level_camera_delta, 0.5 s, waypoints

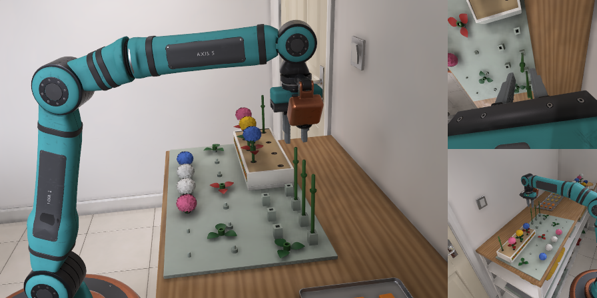R 145 388 970, 0 100 0, 100 0 10, 30. Camera 595, -3 39 92, 100 7 0

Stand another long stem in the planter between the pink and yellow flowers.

R500539501500499499500
